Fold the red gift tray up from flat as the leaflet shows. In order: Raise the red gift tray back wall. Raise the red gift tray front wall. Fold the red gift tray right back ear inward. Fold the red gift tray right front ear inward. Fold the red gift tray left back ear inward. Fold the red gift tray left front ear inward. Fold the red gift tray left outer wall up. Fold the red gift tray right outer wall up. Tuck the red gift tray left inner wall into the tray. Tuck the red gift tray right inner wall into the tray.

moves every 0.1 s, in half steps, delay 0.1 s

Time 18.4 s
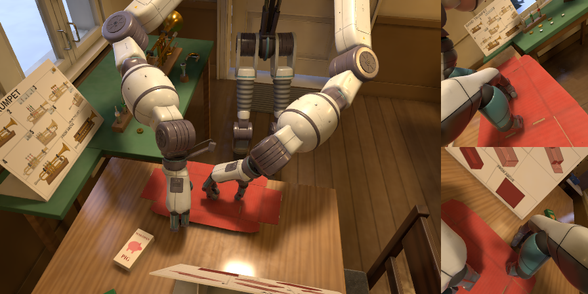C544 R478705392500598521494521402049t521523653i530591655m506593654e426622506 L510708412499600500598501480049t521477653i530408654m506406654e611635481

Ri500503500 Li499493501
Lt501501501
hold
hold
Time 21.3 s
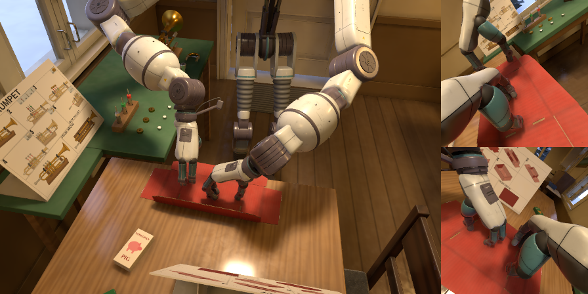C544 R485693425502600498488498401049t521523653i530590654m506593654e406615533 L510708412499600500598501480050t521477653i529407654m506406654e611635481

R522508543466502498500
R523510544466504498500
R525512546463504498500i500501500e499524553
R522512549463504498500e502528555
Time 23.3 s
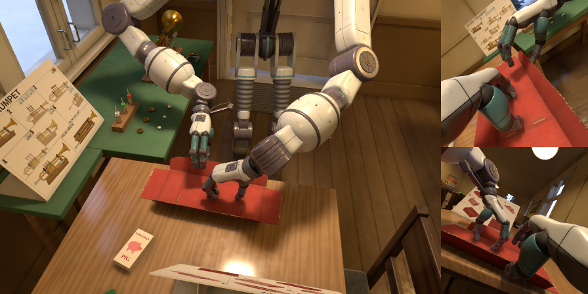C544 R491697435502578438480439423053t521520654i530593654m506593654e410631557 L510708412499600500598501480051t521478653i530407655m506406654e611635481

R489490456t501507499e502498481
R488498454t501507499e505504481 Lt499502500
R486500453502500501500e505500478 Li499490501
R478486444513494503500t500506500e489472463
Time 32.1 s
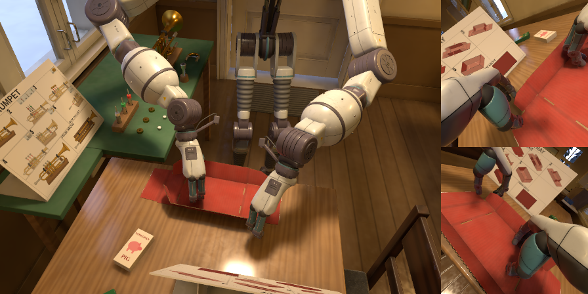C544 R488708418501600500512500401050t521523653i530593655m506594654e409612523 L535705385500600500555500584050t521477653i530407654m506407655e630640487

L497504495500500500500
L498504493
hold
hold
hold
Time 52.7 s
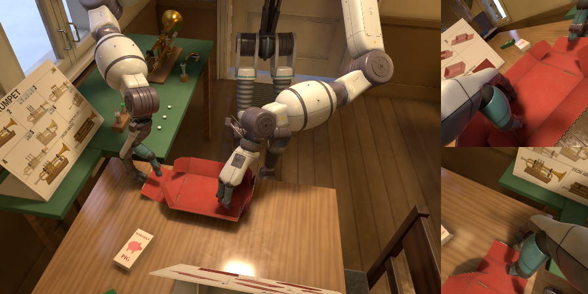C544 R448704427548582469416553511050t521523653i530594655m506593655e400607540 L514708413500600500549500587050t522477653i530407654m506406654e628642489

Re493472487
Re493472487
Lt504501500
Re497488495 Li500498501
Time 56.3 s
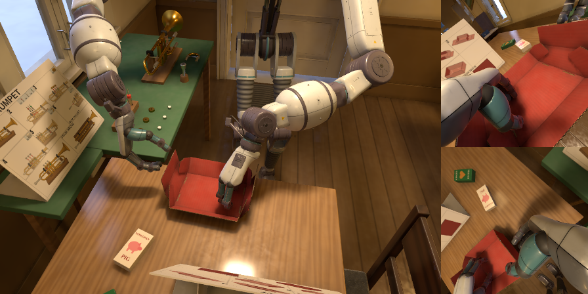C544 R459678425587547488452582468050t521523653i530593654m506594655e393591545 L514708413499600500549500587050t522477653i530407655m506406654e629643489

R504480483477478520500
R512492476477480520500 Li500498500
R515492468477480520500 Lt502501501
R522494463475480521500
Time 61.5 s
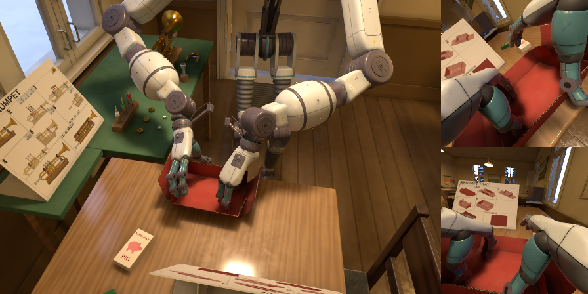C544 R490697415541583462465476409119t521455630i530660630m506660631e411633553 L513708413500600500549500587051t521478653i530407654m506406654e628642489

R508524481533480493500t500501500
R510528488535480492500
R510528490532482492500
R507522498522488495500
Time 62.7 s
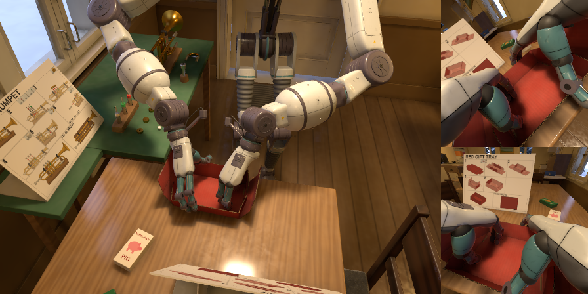C544 R493704417550586492479503402119t523455629i530660630m506660631e407618535 L513708413500600500549500587050t521477653i530406654m506406654e628643489

Rt498501500 Li501498501
Rt499503504i500496505m500499502
R498510496t500510511i500488513m500492509 Lt502502501
Rt496521517i500476519m500482516
Rt495528519i500474518m500479517
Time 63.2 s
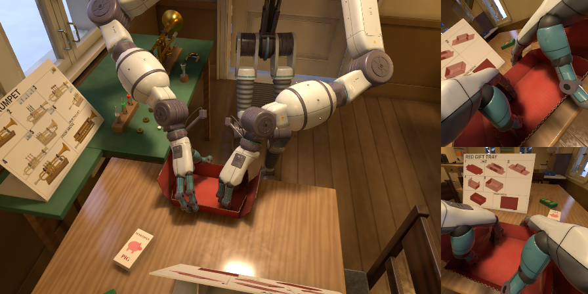C544 R493703417550586492479503402119t525459636i530652641m506653640e407617535 L514708413500600500549500587050t521477654i530407655m506406654e628643489

Rt497526515i500479512m500478514
Rt499520510i500484508m500486508
Rt502520508i499481508m500490505
Rt501522509i499479508m500490504 Lt503504500i500501499
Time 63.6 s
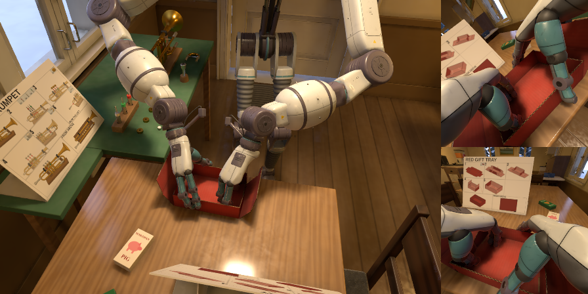C544 R492702417549586490478501402119t525472646i531643648m506637652e407617535 L514708413500600499549501587047t520475653i531405655m506410654e629643489

Rt501524509i498478508m500489503 Lt503506500i499502499m499496501
Rt500526509i498477508m500488503 Lm499495501
Rt495529509i498475509m500487503 L502520494t502502501i499502500m499500501
Rt495533509i498473508m500487502 L502482494509492502500t502497501i500505500m500505500
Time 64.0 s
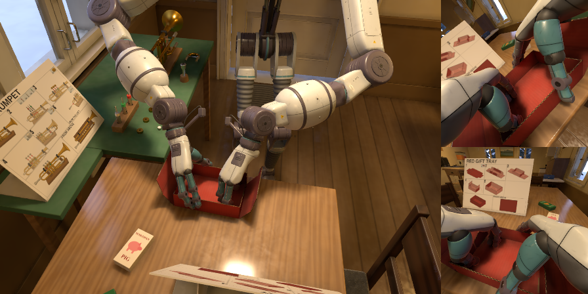C544 R492702417549586489478500402119t525472646i531640650m506635654e406618536 L514708414500600498549502587046t520475652i530407655m506410655e629643489

Rt494536510i498472509m500486502 L502440491513484506500t501493501i500508500m500509500e504482485
Rt494540511i497470509m500487502 L502410488518476509500t500489500i500510500m500511500e503476480
Rt494542510i497469508m500487501 L505410491520472511500t500488500i500511500m500511500e501478483
Rt494543511i497468508m500486501 L511428493521470512500t500489500i500511500m500506500e499488492
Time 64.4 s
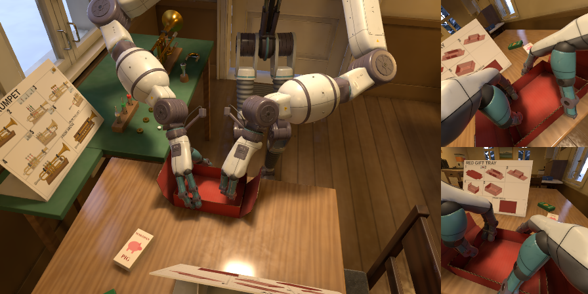C544 R492702416549586487477499403119t523471646i531638650m505633655e407619537 L514694413494599508536494593026t522465653i530417655m506421655e630640486

Rt494544511i497466509m501486501 L514436488521470512500t500497500i500505500m500505500e501488493
Rt494544511i497465509 L520446485523470513500t500497500i500505500
Ri497465509m501485501 L524456486524470512500t500494498i500504499m500504499
Rt494545511 L528468487522470510500t502481494i500512496m500507497
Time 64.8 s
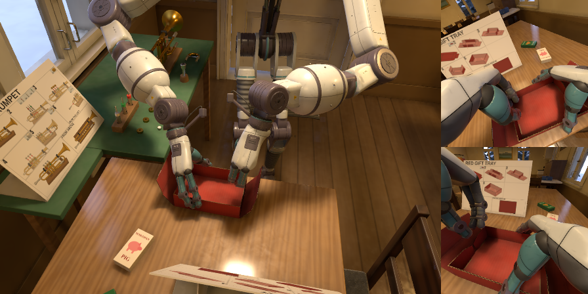C544 R492702416549586487477499403119t522471645i531637651m505633655e407619537 L518681411481596521517482597013t522459653i530425655m506426655e631639486

R505526507507496501500t494546511i497465508m501484501 L530476485521470512500t499500500i500501500m500500499
Rt494547511m502484501 L534490486521470512500t499505501
Rt493548511i497464509 L538498487521470512500t499509503
Ri497463509m502483500 L548506488521470512500m500498501
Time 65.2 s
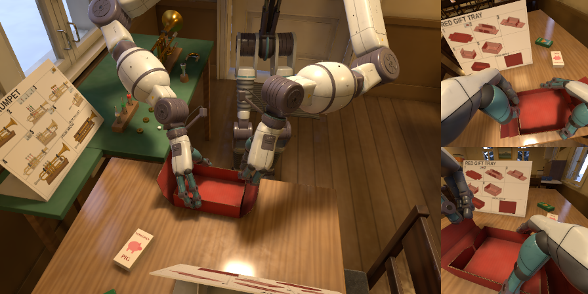C544 R492702416549586487476498403119t521472646i531637650m505633655e407619537 L524677410468590529498469595010t521457653i530427654m506426654e633640487

Rt493547510i497462509 L559508484521470512500i500499500e530508514
R505526507m502482500 L569508481521470512500
Rt493547510 L572508481521470512500
R505526507t493546510m502482501 L572510484521470512500
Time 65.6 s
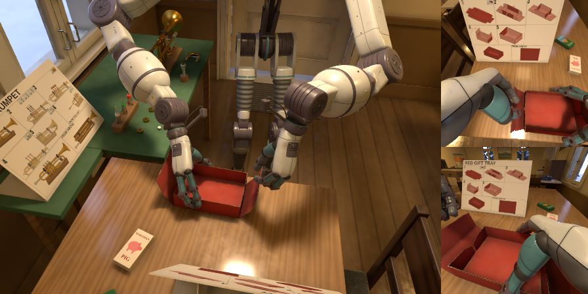C544 R493702416549586487476498403119t521473646i531637651m505632654e407619537 L537677407453582533481454587012t521458653i530426654m506426654e639642491

Rt493546510i497462508m502481501 L567508484521470512500
L560510486522470510500
Ri497462508 L548510488520470511500
Rt494546510m502480501 L532512492520470511500
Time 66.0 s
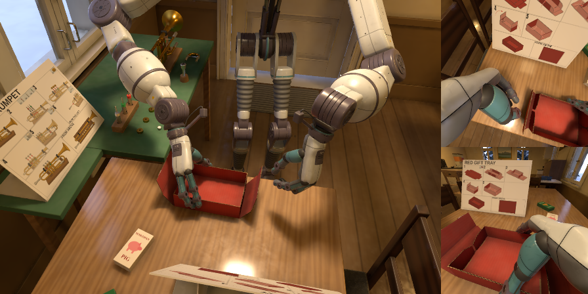C544 R493702416549586487476499403119t520473646i530635651m506632654e407619537 L548678404441573534470441575012t521458653i530426654m506426654e643644494

L518516497521470512500
Ri497463508m502479501 L505520497521470512500e494512511
L503530497521470512500
Ri497464508m502478501 L500538497521470512500
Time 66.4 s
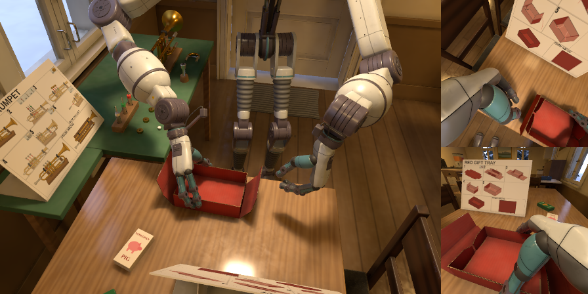C544 R493702416549586487476499403119t520473646i530636651m506632654e407619537 L551681403426561528460427555012t521458653i530426654m506426654e643648498

Rt495546510 L498544499521472512500
L496550502520470511500
Ri496463508m502477501 L493556502520470511500
L471568507520470511500
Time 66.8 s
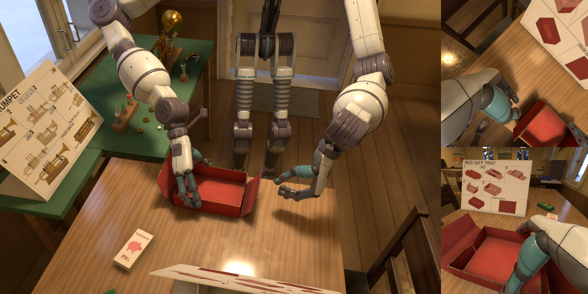C544 R493702416549586487476498403119t520473646i530636651m506632654e407619537 L550690404416551520457417535012t521458653i530426654m506426654e639653503

L452570512517474511500
Rt496546510m502476501 L458550510511482506500
Ri497464508 L483520502
hold
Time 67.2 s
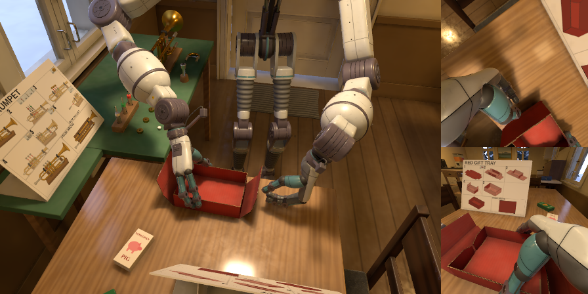C544 R493702416549586487476498403119t521473646i530636651m506632654e407619537 L543699405412545513458412522012t522458653i530426654m506426654e633658507

Rt496546511m502475502
hold
hold
hold
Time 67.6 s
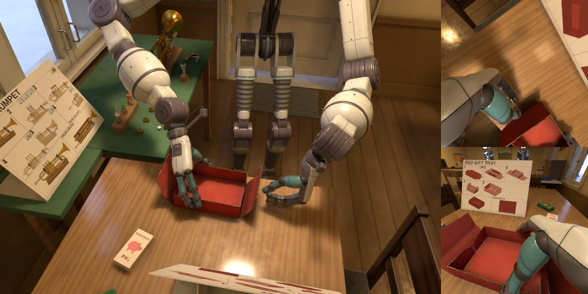C544 R492702416549586487476498403119t521471645i530635651m506632654e407619537 L543699405412545513458412522012t521458653i530426654m506426654e633658507

Rm502475501 L473502504502500501500
Rt497547511 L450502508502500504500
Rm502474501 L434498511502500507500
Ri496465508 L441494509502500510500
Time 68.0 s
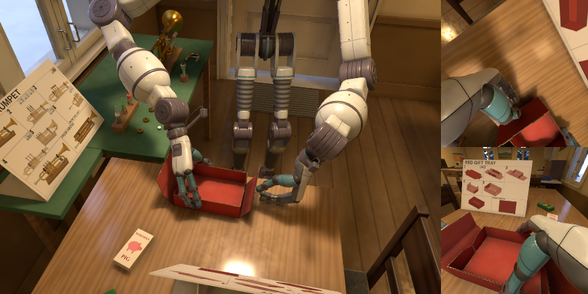C544 R492702416549586487476498403119t521472645i530635651m506631654e407619537 L535699407411543513460411522012t522458653i530426654m506426654e628659507

L450494508503502512500e479504501
L462500506503502512500
L480506502503502512500
Rm502474500 L490512500t500501500
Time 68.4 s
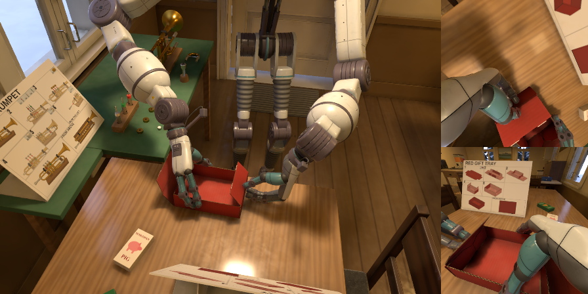C544 R492702416549586486477498403119t521472645i530636651m506631654e407619537 L527697408407535515468407520012t522458653i530426654m506426654e624660507

Ri496464508 L496518499500500497500
Ri496463508m502473500 L493518499497498488500
L492514501496496476500
L489512501494496469500t500495499
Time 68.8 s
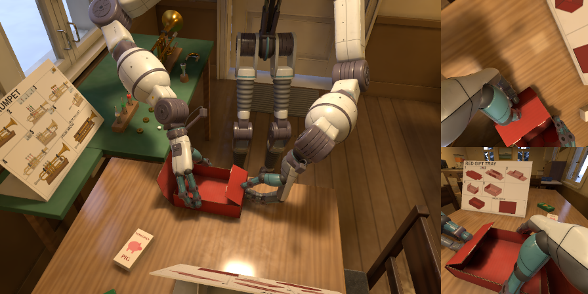C544 R492702415549586486477498403119t521472645i530636651m506631654e407619537 L527699408410541513462410521017t522464654i530426654m506426654e624659507

Ri496462508 L486512502493496464500
Ri496461508 L486512502492494463500t500492499
L488508503490494461500t500491498
Rt497547511i496460508m502473500 L488506503489494466500t500489498
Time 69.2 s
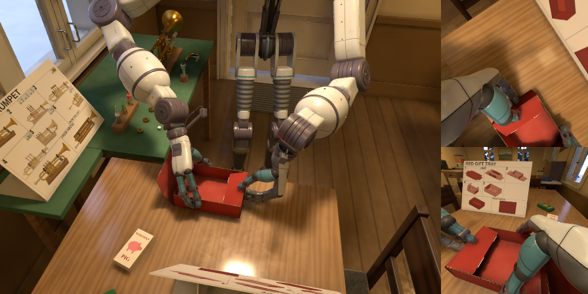C544 R492702416549586486477498403119t521472645i530636651m506631654e407619537 L526700409422562507441423525019t521465654i530426654m506426654e621657503

Ri496459508 L492508501493496477500t500487497
Ri496458508 Lt500487497
Lt500487497
Ri496457508m502472500 Lt500487497
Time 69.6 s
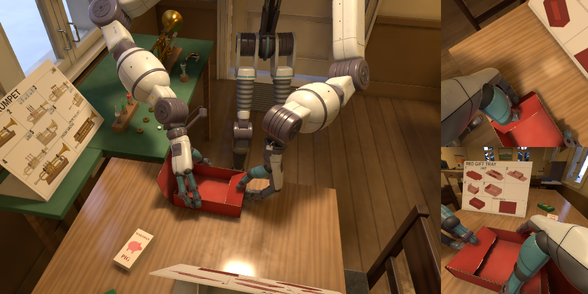C544 R492702416549586486477497403119t521472645i530636651m506631654e407619537 L525700409428569504434430526017t521463654i530426654m506425655e619656502

Rt501517507i500494503m500499500 Lt500486497m500501500
Rt501512506i500499501m500501499 Lt500485497
Rt498504502i499511494m500509494 Lm500502500
Rt505491493i498517486m500515489 Lt501485496
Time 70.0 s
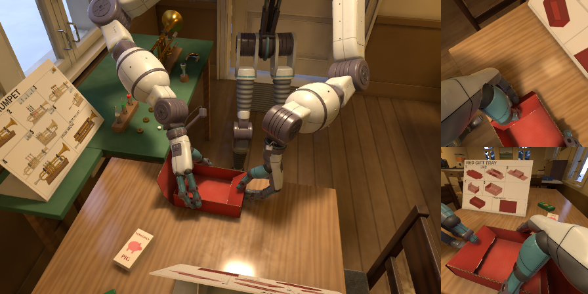C544 R492702416549586488478499402119t523472646i532642649m506636652e407618536 L525700409428569504434430526015t521461654i530426654m506424655e619656502

Rt502486487i498517483m500522481 Lt501485496
Rt498485485i499512486m500517485 Lt501485496
Rt497492490i500508491m500511489 L498508499
Rt495498494i500503496m500505495 Lt501485496m501503499
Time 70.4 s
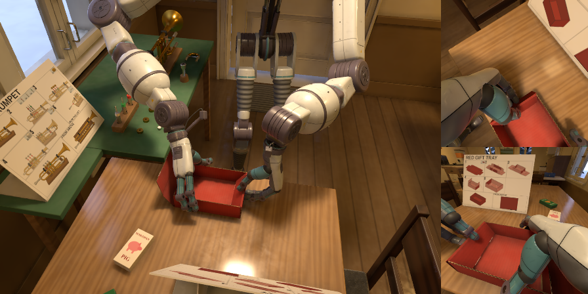C544 R493705417549587491478502402119t524456631i530659632m506657634e407619535 L525700409429570504433430526014t521459654i530425654m505424655e619656501

Rt496499497 L500510500500500500500
Rt497500499i500497503m500499502 Lt501487496i500499500m501503499
Rt501499500i500495505m500496505 Lt501489496i500497500m500501499
hold
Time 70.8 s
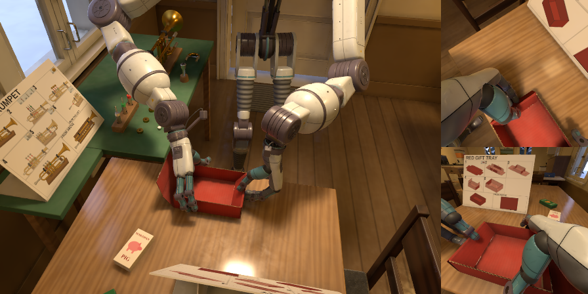C544 R493704417549587490478501402119t520456630i530658632m506659633e407619535 L525700409429570504433431527014t521458654i530425655m506424655e619656501

Ri500494505m500495505 Lt501490496m500501499
Ri500495505m500494505 L502510501t501491496
Ri500495504m500494505 Lt501492497
Ri500495505m500494505 Li500501500
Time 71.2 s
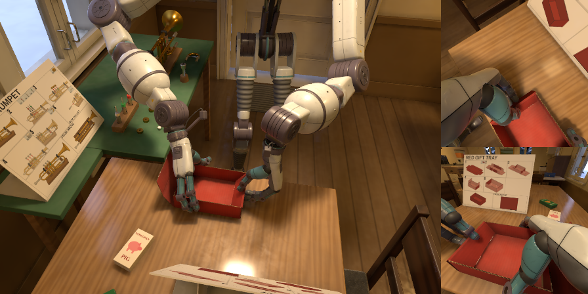C544 R493705417549587491478502402119t522455630i530651639m506651640e407618535 L525700409429570504433431527015t522459652i530422655m506423654e619656501

Ri500495504m500495504 Lt501493498m500501500
Ri500495504m500495504
Ri500499500m500495504
Rm500495504 Lt500494498
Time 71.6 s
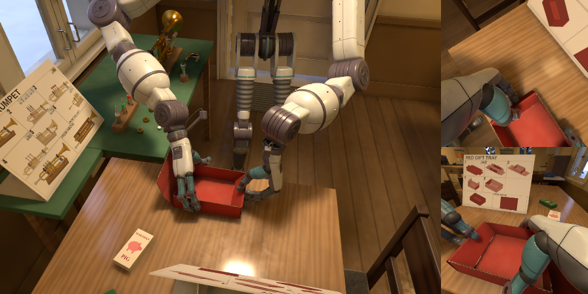C544 R493705417549587490478502402119t522455630i530647642m506645646e407619535 L525701409429570504433430527016t522459652i530423655m506423654e619656501

Rm500494504
Rt500501500i500499501m500499500 Lt500494499m500500501
Rt500503502i500497502m500499499 Lt500494499
Rt500506504i500495502m500498499
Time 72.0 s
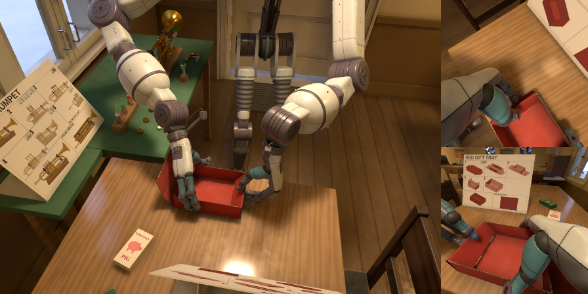C544 R493705417549587490478502402119t522456630i530647643m506643647e407619535 L525701409429570504433430527016t522460653i530423655m506423655e619656502

Ri500495502m500497500 Lt500494499
Rm500496501 L500508500500498497500t500495499
Rt500504503 L497506503494498488500m499500500e499496494
Rt500506504i500495503m500494502 L493506505488496477500
L491508505484494472500
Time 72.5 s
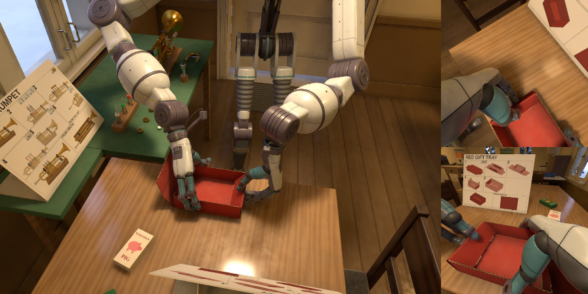C544 R493705417549587491479502402119t522458632i530645643m506643647e407619535 L524701409432574501430435528016t522460653i530423655m506423655e619655500

L488512506482492468500t500496499
L489516507483492466500
Rt499504503 L489516504485492467500t500497500m501500499
L489518504487490469500t500498500
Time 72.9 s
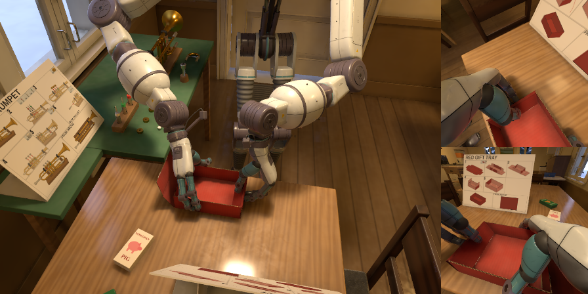C544 R493705417549587491478502402119t522458632i530645644m506642647e407619535 L523703410450586489416455530016t522459653i530423655m505422655e612654499

L490520502488490470500m501501499e457486486
L490522502491492472500t499499500e461484484
L494520501493494477500m500501500e469480481
L497514500e481486485
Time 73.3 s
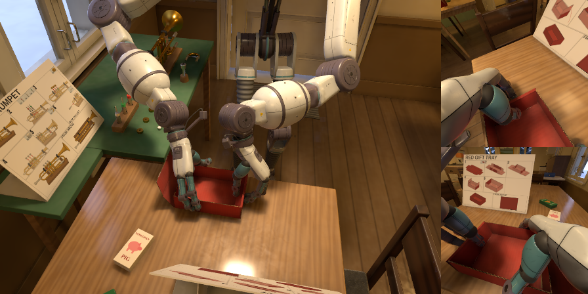C544 R493705417549587491478502402119t522459633i530644644m506642647e407619535 L522707410468593480407475528017t522460653i530422655m506422654e605651495

Lt500499499
Rt498503502
Lt500500499m500500501
Lt501494498i500505498
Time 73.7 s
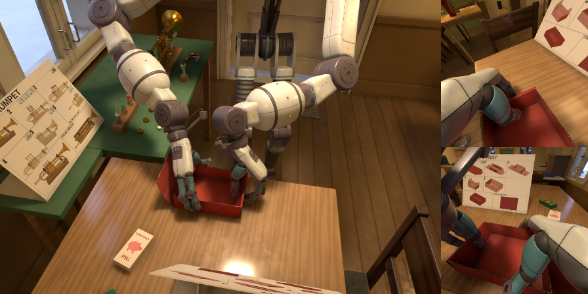C544 R493705417549587491478502402119t522459633i530644644m506642647e407619535 L522708410472594478406478527017t521460653i530422655m506423654e604650495

Lt502480494i500513496m500505499
Lt504467487i500521492m500509496
Lt504465485i499523491m500511495
hold
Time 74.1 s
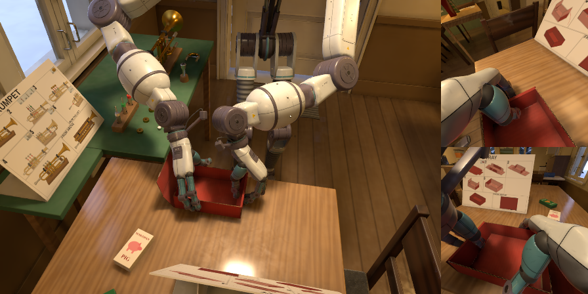C544 R493705417549587490478502402119t522458633i530644644m506642647e407619535 L522708410472594479406478527012t522457652i530424654m506425653e604650495

L504504498502502507500t504467486i499523491
Rt498503501m501495502 L507502498504504514500
L508502499505506519500
L510502498505506519500
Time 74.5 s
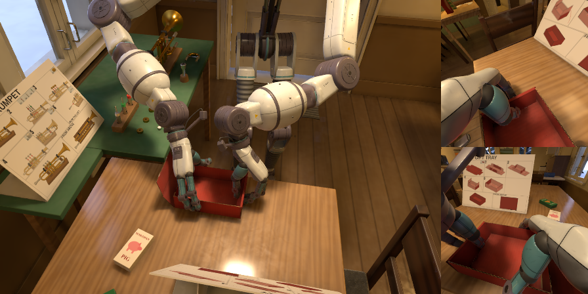C544 R493705417549587490478502402119t521458632i530644644m506642648e407619535 L522708410467592481408473528009t521455652i530426654m506426653e608651496

L510500498505506519500i499523491m501511496
L508498496506506518500t503476490i499520492m501509497
L508498496506504518500t503474489i500521492
L505498497507504516500t504471487i501521491
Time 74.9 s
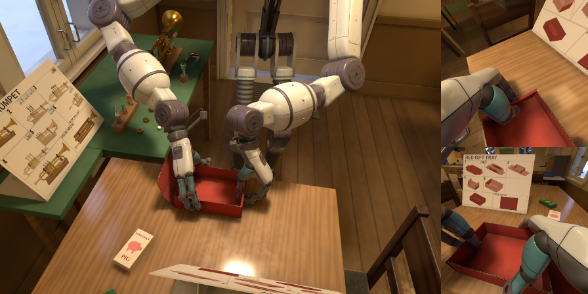C544 R493705417549587490478502402119t521457632i530644644m507641648e407619535 L524707409456588485413461530004t521452651i528428653m506428652e613653498

L505498497
Lm500510496
hold
hold
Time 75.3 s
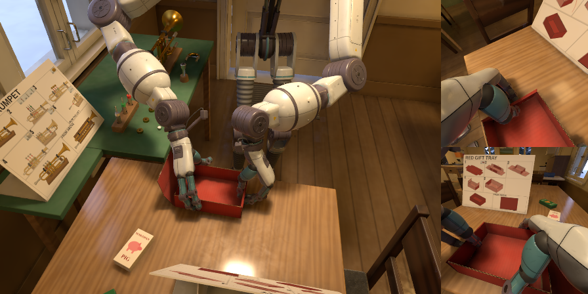C544 R493704417549587491478502402119t523457632i530644644m507641648e407619535 L524707409453588487414459530004t522452651i530428653m506427653e613653498

L504496501497496497500t502477491i499516494m500507497
L505496504492490488500t501492497i500505498m500503499e491496495
L500494503493490489500t500501500i500499500m500499500
L499494502496496492500
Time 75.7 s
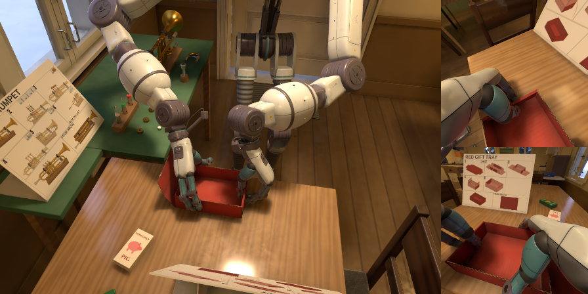C544 R494705417549587490478502402119t522457632i531643644m507641648e407619535 L524707410461590481410466527004t522453651i531428653m506428652e611652497

L500492500500500497500t500501500i500498500m500498500
L501488498502502504500m500498500
L504474498506502512500m500499500
Ri499498501m499496501 L507460498508504519500m500501500
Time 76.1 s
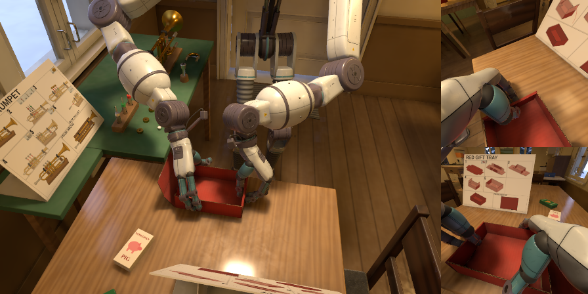C544 R494705417549587491478502402119t522457632i531643644m507641648e407619535 L524705409462591481409468527009t522456652i531427653m506426653e611652496

L508458496512508527500m500501500
L512468494516510531500t500498499e543502504
L519488492517508534500
L526504490517508534500
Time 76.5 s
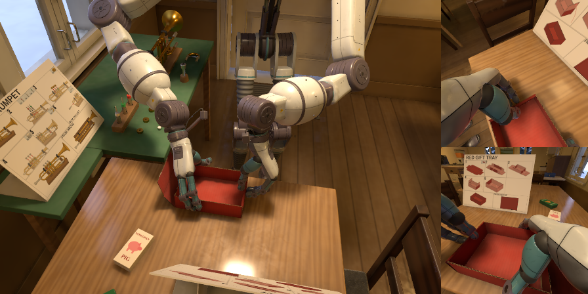C544 R493705417549587491478502402119t522457632i530644644m506641648e407619535 L525697409444583491419448527008t522455652i531426653m506427653e619652498

L521526493516506531500t500503501i500499501m500499501
L511536496514506527500t500504501m500498501
L503530500509504518500
Rt500504503 L499524502m500499500
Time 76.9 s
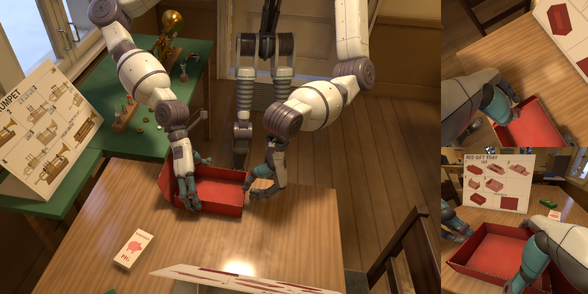C544 R493705417549587491478502402119t521457632i530644644m506641648e407619535 L528699408429571501431432525013t522459652i531425654m506426653e623654500

hold
Lt499495500
Rt500503502m500496501 L492516504t499494499
Rt500501500i500499500m500499500 Lt499493499
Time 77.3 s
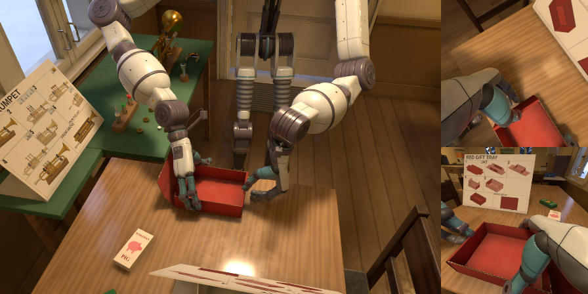C544 R493705417549587491479502402119t522458632i530644644m506642648e407619535 L529700408426568502435428524017t522463653i531425654m506425653e624655502

Rt499500500i500501500m500501500 L492518504t498492499
Rt499499499i500501499m500501499 Lt498492499
Rt499499499 Lt498491498
Rt499498498i500500499m500501499 Lt498490498
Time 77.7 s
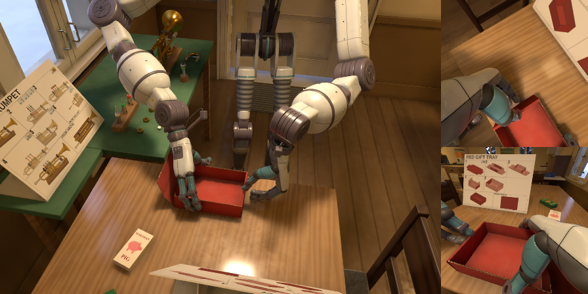C544 R493705417549587491479502402119t522457631i530646643m506643647e407619535 L529699408426567502435428524017t523462653i531425654m506425653e624655502

R498502496t499496497i499503498m500503498 Lt497490497
Rt499496497i499510491m500509492 Lt497489497
Rt499498498i499515486m499511489
Ri500511490m499511489 Lt497489497
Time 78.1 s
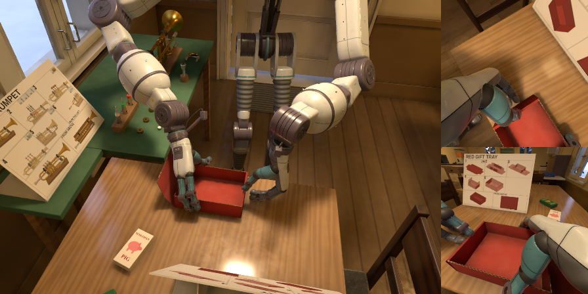C544 R493705417549587491479502402119t521454630i530655635m506651640e407619535 L529699408426567502435428524015t522460653i531425654m506425653e624655502

Rt499499498m500509491 Lt497489497
Rt499499499m500506495 Lt497488497
Rt499500499i500499500
Lt498488497
